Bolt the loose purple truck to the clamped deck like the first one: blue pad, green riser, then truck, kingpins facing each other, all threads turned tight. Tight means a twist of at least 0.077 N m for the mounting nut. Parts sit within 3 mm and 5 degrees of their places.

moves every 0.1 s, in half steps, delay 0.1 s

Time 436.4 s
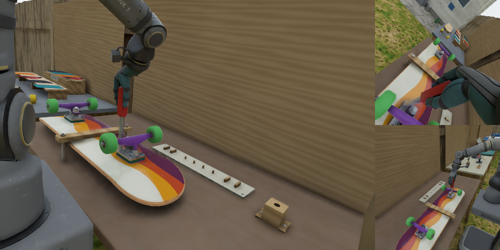C517 R457537405503600499436503577023t513524606i518559607m503560608e441468321

R500506500500526500500
R502506499500528500500
R502506499500526500500
R502504499500518500500
hold
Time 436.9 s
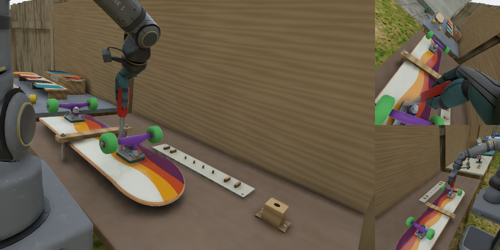C517 R457537405503600499450502587023t512524606i518559607m503560608e441468316

hold
hold
R502504499500516500500
R500504500500532500500
R500504500500544500500
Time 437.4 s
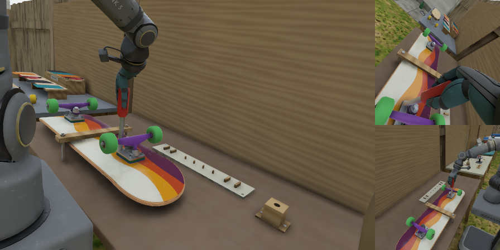C517 R457537405503600499456502590023t511524606i518559607m503560608e441468314

R500504500500546500500
R503504501500546500500
R503504501501544502500
R502504499499532503500
R502504499
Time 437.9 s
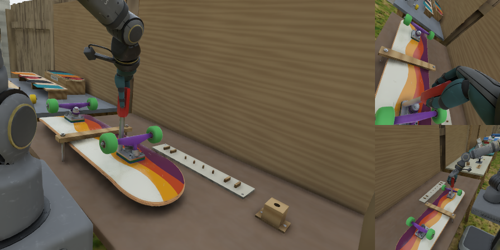C517 R457537405503600499486502599023t511524606i518559607m503560608e438469309

hold
R502504499500502500500
hold
hold
hold
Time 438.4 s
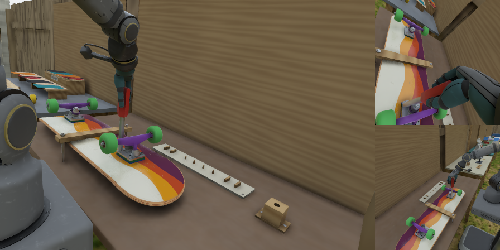C517 R457537405502600498494502600023t511524606i518559607m503560608e437469309

R503504501498516501500
R503504501498530501500
R500504500498542501500
R500504500500546500500
R500504500500548500500
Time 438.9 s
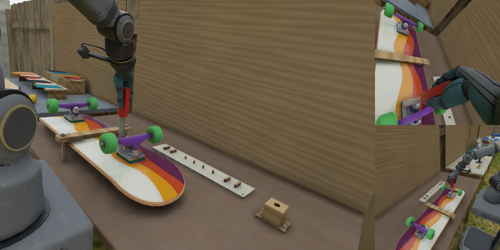C517 R457537405502600498508502600023t511524606i518559607m503560608e434469308

R503500501500546500500
R503500501500532500500
hold
hold
hold
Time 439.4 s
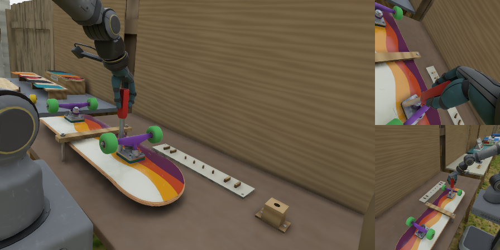C517 R457538406501600497535502594023t511524606i518559607m503560608e429469309

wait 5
R504502499t500501499i500497499m500497499
Rt499500500i500499500m500499500
R504502501t500499500i500501500m500501500
R503502501500492500500i500503500m500502500
R503502501500458500500t501499500i500503500m500503500
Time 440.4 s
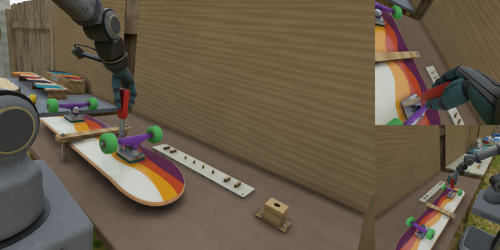C517 R457538405501600497535502594026t511521606i518560607m502561608e429469309

R503502501498418501500t501498500i500504500m500503500
R503500501500386500500t501493499i500505499m500506499
R503500501500372500500t501491498i500507499m501508498e567498540
R503500501502368499500t501493498i499503499m501504498
R504500501502372499500t501497499i499500499m501499498
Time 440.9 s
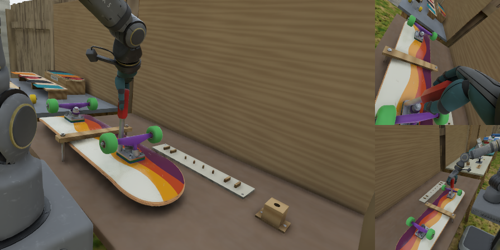C517 R457538405503600497470503595041t512514605i518567606m503568606e439468311

R505498502504406501500
R503496503504448501500t500501500i500499500m500497500
Ri500499500
hold
hold
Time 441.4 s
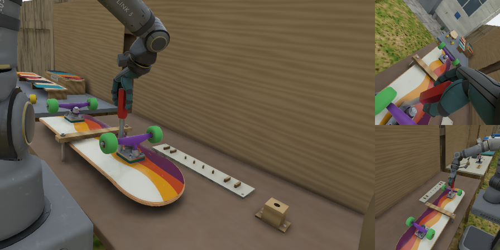C517 R457538406503600501427502568039t513513604i517565605m503565605e439467326

hold
hold
hold
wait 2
R502500499498500501500t500503500i500498500m500497500
R501500497499500503500t500508500i500492500m500491500
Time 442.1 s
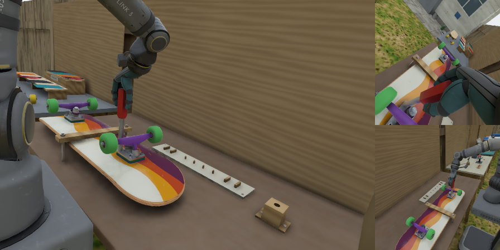C517 R457538406503600500427502568039t513514605i517565605m503565605e439467326

R502500499499502503500t500503500i500498500m500499500
R502500499499502504500t501512498i500493499m500496499
R502498499499502504500t500503500i500496500m500495500
R502496499499504504500t500503500m500495500
R502494499499518503500t500504499m500499499
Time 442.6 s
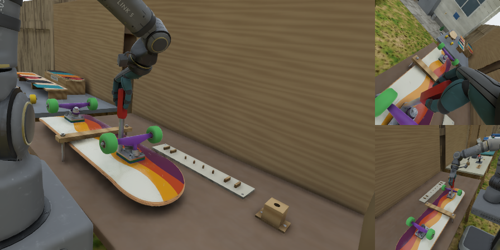C517 R457538406501600500428501569025t513521604i517558605m503558606e439467327

R502496499500536500500t501517495i500492497m500497498
R502498499500554500500t503527490i500485495m500493497
R502498499500564500500t503527489i500483494m500491496
R502496499500568500500t504527489i499482494m500489496
R502496499502566499500t505527489
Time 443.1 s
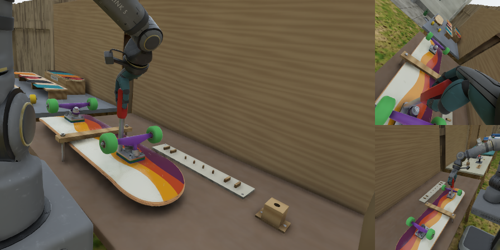C517 R457538406500600499453501588021t511524603i519557605m503558605e442468318

R502496499502548499500t506519494i498486496m501492498
Rt507518494i498488496
R503496501t508520493i498487496
Rt508522492i499486495m501491497
Rt508524491i499484495
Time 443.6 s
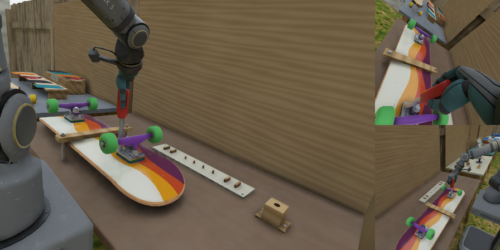C517 R457538406500600500477500597021t510524604i518557605m503558605e440469310

Rt508525490
hold
Rt508524491
R502494499
hold
hold
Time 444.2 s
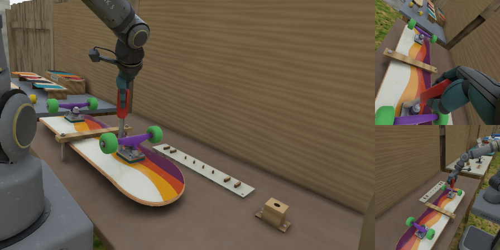C517 R457538406500600499477501597021t512524604i519557605m503558605e440469311

R502494499500514500500t507522492i498485495
R502494499500528500500
R502494499501538502500
R502494499501538502500
R502494499500528500500
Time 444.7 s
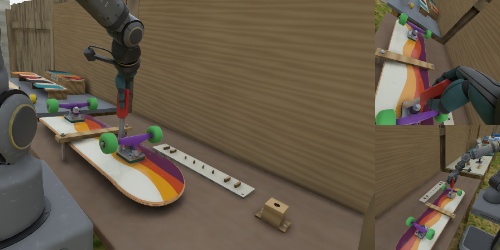C517 R457538406499600499491501600021t511524604i519557605m503558605e439469309

Rt509522492m500492497
hold
hold
hold
Rm501493498
R502496499500508500500
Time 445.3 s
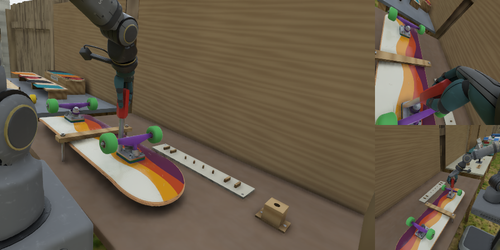C517 R457538406500600499500501600021t512523604i518557605m503557605e437469308

R502496499500520500500
R502496499500532500500
R502496499500540500500
R502496499500536500500
Rt509521493m500494498
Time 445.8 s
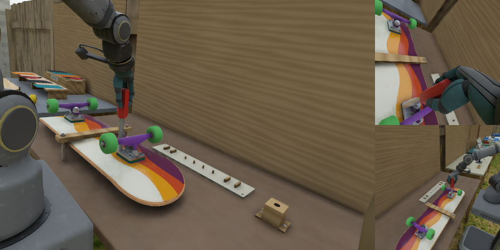C517 R457538406500600499518501598021t512523604i519557605m503557605e434469308

hold
hold
hold
R502496499500514500500t509519493i498487496
R502496499500526500500m501495498
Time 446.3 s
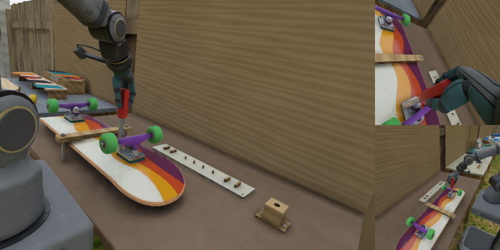C517 R457538406500600499524501597021t513523604i518557605m503557605e432469308

R502496499500536500500t509518494
R502496499500536500500t509519493
R502496499500528500500
hold
Rt510520493i498486496
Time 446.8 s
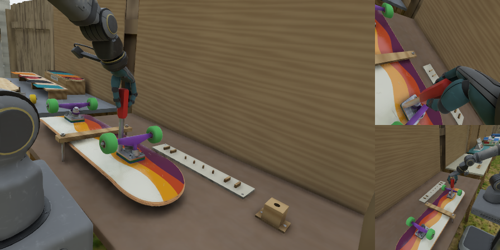C517 R457538406500600500544501590021t511523604i518557605m504557605e427469309

hold
hold
R502496499500512500500
R502496499500520500500
R502496499500520500500t512520493
hold
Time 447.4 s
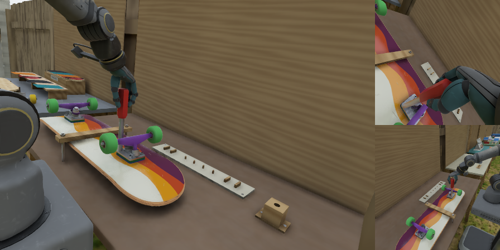C517 R457538406500600500550500586021t511523604i517558605m504557605e426469309

hold
hold
hold
R502496499500514500500
R502496499500524500500
R502496499500522500500
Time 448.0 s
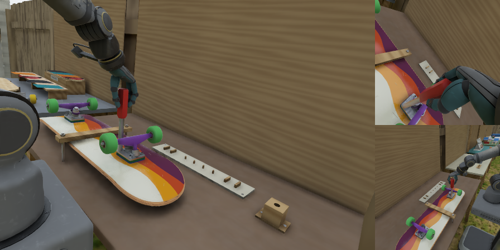C517 R457538406500600500555500583021t512523604i517558605m504557605e425469309

hold
hold
hold
R502496499500514500500
R502496499500522500500
R504496499500520500500
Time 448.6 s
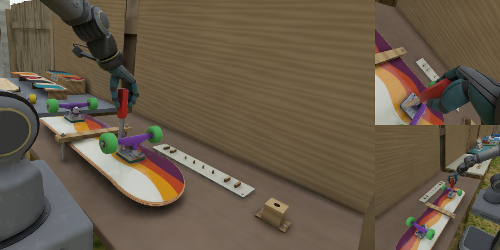C517 R457538406500600500562500579021t512523604i517558605m504557605e423469310

hold
R502496499501506502500
R502496499
hold
hold
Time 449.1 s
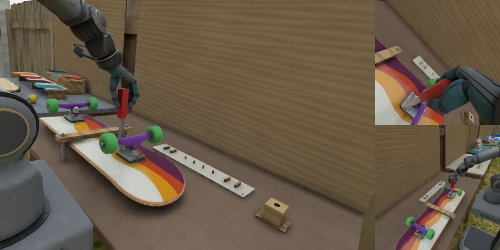C517 R457538406499600500568500573021t512523604i517558605m504556605e422469311

R502498499500500500500t506510497i499493498m500498499
R502500499t500501500i500499500m500499500
R502502499500498500500t500499500i500501500m500501500
R502502499500490500500t501499500i500502500m500502500
R502502499498456501500t502499500i500502500m500503500
R502500499498420501500t501498500i500503500m500503500
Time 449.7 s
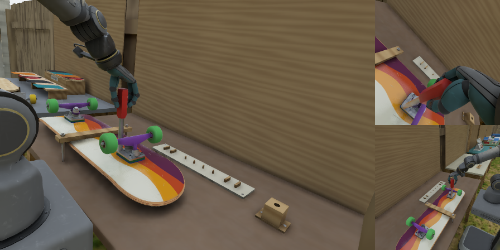C517 R457538406499600501567500575025t510521604i518560605m504557605e423469311

R504500499500420500500t501492500i500507500m500507500
R504500501502448499500t501493500i500505500m500505500
Ri500502500
hold
Rm500501500
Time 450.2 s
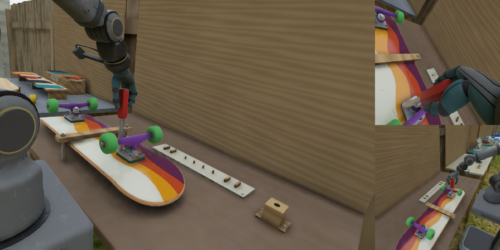C517 R457538406499600500531500595038t512514604i518566606m504564605e430469308

hold
hold
hold
R502500499
hold
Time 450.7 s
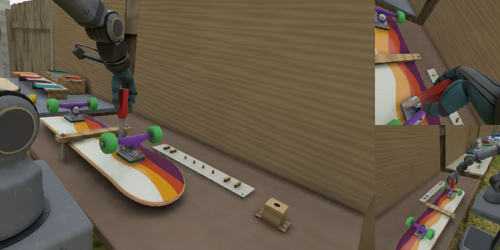C517 R457538406500600500530500595039t512514604i518565606m504565605e430469308

hold
hold
hold
R503500501t500502500i500497500m500498500
Rt500508500i500492500m500493500
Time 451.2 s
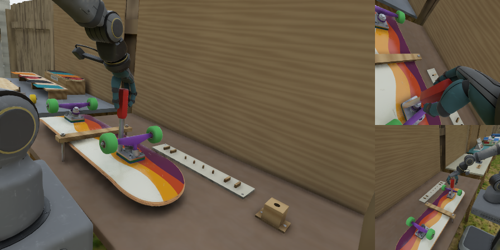C517 R457538405500600500530500595039t512514604i518565606m504565605e430469308

R503502501500502500500t500503500i500496500m500497500
R503500501t501509499i500495499m500498500
R503498501500504500500t500501500i500497500m500498500
R503496501500504500500t500503500i500495500m500496500
R503496501500510500500t500498500i500501500m500496500
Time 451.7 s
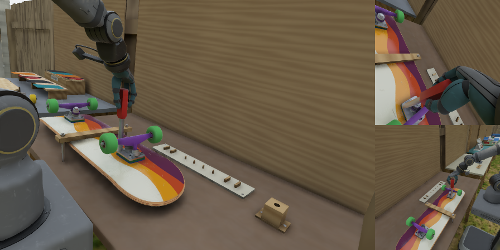C517 R457538406500600500532500595026t513520604i518559606m504560605e430469308

R503496501500520500500t500498500i500501500m500496500
R503498501500538500500t501512497i500492498m500498499
R503498501500554500500t502522494i499484496m500495498
R503500501500566500500t501518495i499487496
R502500499500566500500i499486496
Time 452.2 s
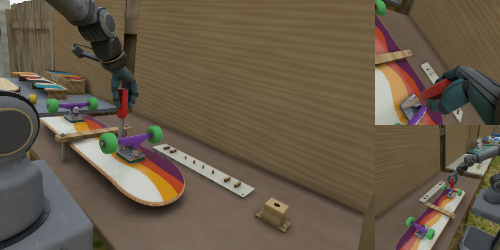C517 R457538406500600500553500585021t511523604i518557605m504556604e426469309

R502498499500548500500t505518494m500496498
R502498499500526500500t508521494i499484495m500495498
R504498501500510500500t509523492i499483494m500494498
Rt510525491i499481493m500493498
Rt510524491i499483493m500494498
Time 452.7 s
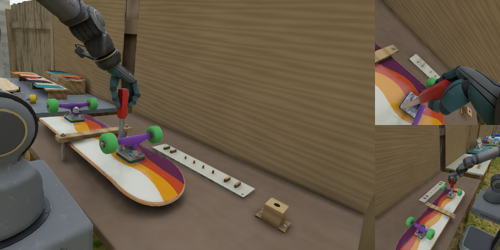C517 R457538406500600500573500568020t508523604i518556605m503555604e422469313

R502500499t510521492i498484494m500496498
Rt509519494i498485495m500497499
Rt509518494i498486495
R502498499500504500500i498485495
R502500499500512500500t508518494m501498499
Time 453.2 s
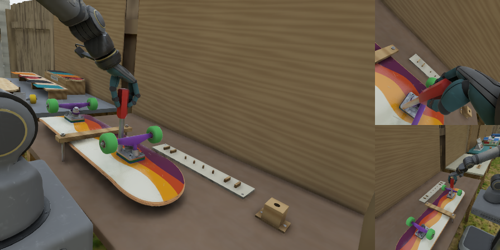C517 R457538406500600500573500568020t510523604i518557605m503555604e422469313

R502500499500518500500
R503500501500516500500
hold
hold
Rt508519494i499484495m500497499
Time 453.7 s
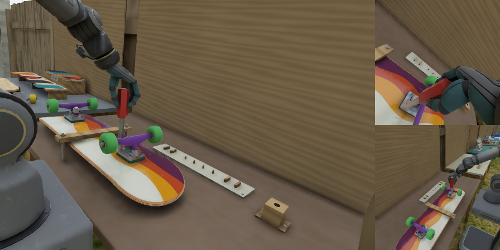C517 R457538406500600500579500561020t511523604i518557605m504555604e421469314

hold
hold
R502500499500514500500
R502500499500530500500
R502498499500534500500
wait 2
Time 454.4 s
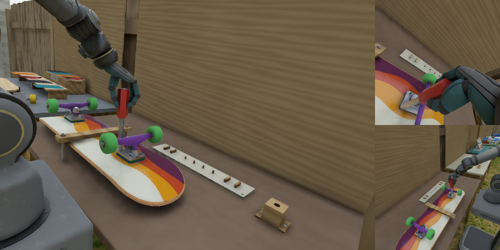C517 R457538406500600500587500550020t511523604i518557605m503555604e421469316

hold
hold
hold
Rm500498500
R503500501501504502500
R503500501501518502500
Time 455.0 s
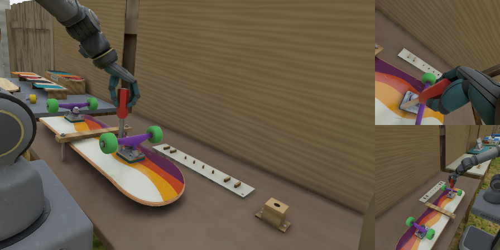C517 R457538406500600500588500548020t512523604i518557605m503555604e421468317

R503500501500532500500t508518494
R502500499500530500500t508517495i499485495m500499499
Rt509517495
R502498499500508500500t510516495
Rt510518494
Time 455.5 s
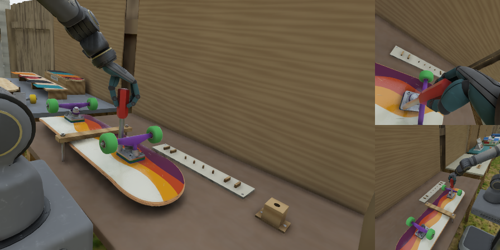C517 R457538406500600500594500535021t510523604i518557605m503555604e422468320

hold
Rt510519493i499484494m500497499
R502500499500508500500t510520493i499483494
R502500499500518500500
R503498501500522500500m500498500
hold
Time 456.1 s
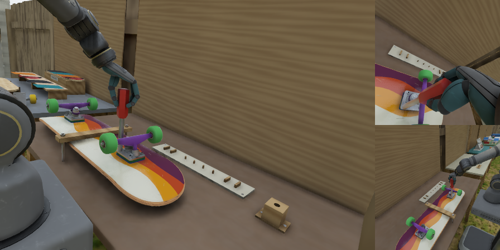C517 R457538406500600500595500531020t511523604i519557605m503555604e423468321

hold
R504500499500504500500t511519494i497484495
Rt512518494
Ri497485495m501499500
Rt512517495
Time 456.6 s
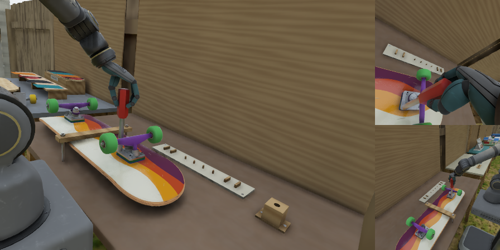C517 R457538406500600500597500524020t511523604i519557605m503555604e424468322

Rt511516495i498486495
Rt510514496i499487496
Rt505507499i499494499m500499500
R503502501t500500499i500501500m500501500
R503504501501500502500t500499500
R502504499501498502500t501499500i500502500m500502500
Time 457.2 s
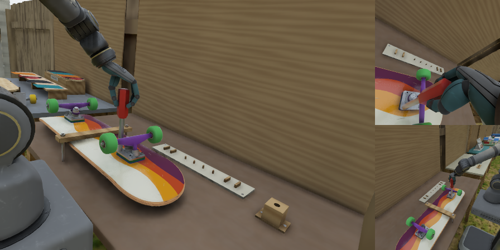C517 R457538406500600500597500524022t510522604i519558606m504555605e424468322

R503502501500466500500t501498500i500502500m500503500
R504498501500422500500t501497500i500504500m500504500
R504498501500386500500t501493500i499507499m500507500
R504498501500372500500t502494501i499505500m500506501
R504500501502374499500
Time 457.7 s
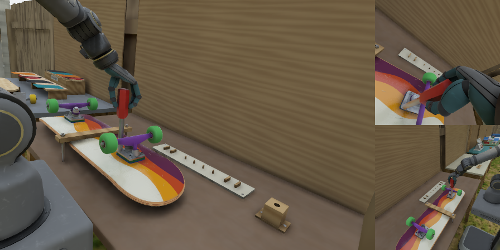C517 R457538406499600499583501556031t511517604i518563605m504560605e421469316

R503500501502378499500m500502500
R502500499502382499500i500499500
R504500499500384500500e585500500
R504500499502408499500
hold
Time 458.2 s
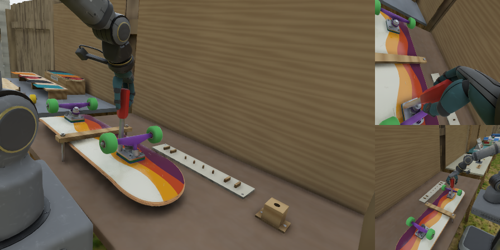C517 R457538406499600499508501600039t512513605i518565605m504565605e434469309

R502500499502478499500
R502500499
hold
hold
hold
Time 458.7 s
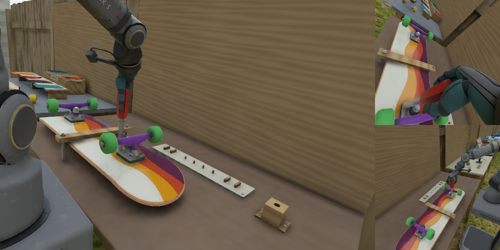C517 R457538406500600500484500599039t512513605i518565605m504565605e439469310

R502500499500498500500t500504500i500497500m500498500
R502500499500496500500t500509500i500491500m500492500
R502500499500494500500t500504500i500498500m500499500
Rt501513497i500492498m500496499
R502500499499494498500t500504500i500495500m500496500
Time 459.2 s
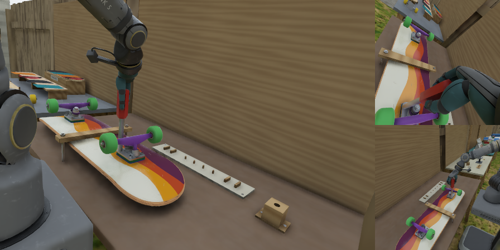C517 R457538406500600500482500598028t513519605i518560605m504561605e439469310

Rt500499500i500500501
R500496500500508500500t500501500i500499500m500501500
R502494499500522500500t501515496i500492497m500499499
R502494499500542500500t502525492i499485495m500495498
R502496499500556500500t503524491m500492497
